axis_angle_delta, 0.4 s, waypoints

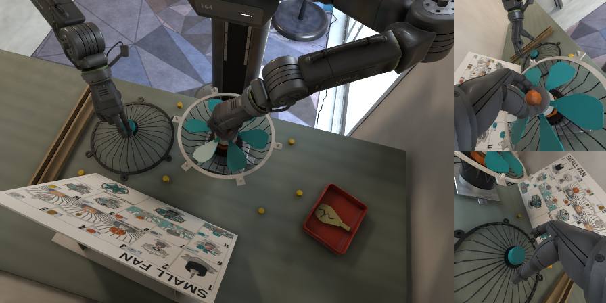R 479 -192 101, 0 0 -100, 81 58 0, 81, tips 13 -11 103, 20 88 105, 6 90 105, -8 34 55, -18 33 50. L 463 85 160, 0 2 -100, -27 96 2, 28, tips 11 -20 104, 20 -61 105, 4 -61 106, -8 -34 48, -18 -35 43. Base. Camera 794 144 732, -42 -7 -90, -25 97 4

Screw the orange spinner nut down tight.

right position: 0.1 0.0 -0.1; rotation: -0.85 0.49 -0.17 0.1; thumb: 0.0 0.1 0.0; index: 0.0 0.1 0.0; middle: 0.0 0.0 -0.1; ring: 0.0 0.0 -0.1; little: 0.0 0.0 0.0
left position: 0.0 -0.2 0.2; rotation: -0.01 -0.01 1.00 56.4; gripper: 3.5; thumb: 0.1 0.4 0.0; index: 0.0 -0.1 0.0; middle: 0.0 -0.3 0.0; ring: 0.0 0.0 0.2; little: 0.0 0.2 0.2
base: 0.0 0.0 0.0
